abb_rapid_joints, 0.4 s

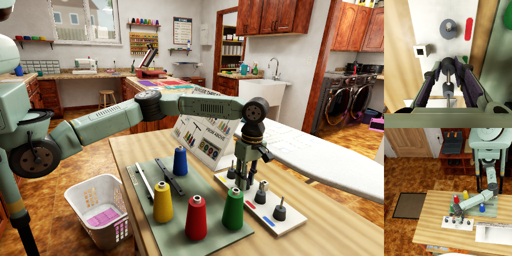R joints -16 103 91 70 77 94 35, 810 -204 42, 0 0 -100, -100 -1 0, 30. Torso joints 618. Base. Camera 383 -638 448, 42 83 -36, 89 -45 2
MoveAbsJ [-16.5,103.4,91.2,70.3,77.1,93.6,35.1], vmax, fine, tool0;
g_MoveTo 30.0;
Set_torso [617.7];
Set_base [0.0,0.0,0.0];

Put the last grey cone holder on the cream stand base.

MoveAbsJ [-16.6,103.2,91.3,70.5,77.3,93.3,35.0], vmax, fine, tool0;
g_MoveTo 0.0;
Set_base [-0.2,0.1,0.0];
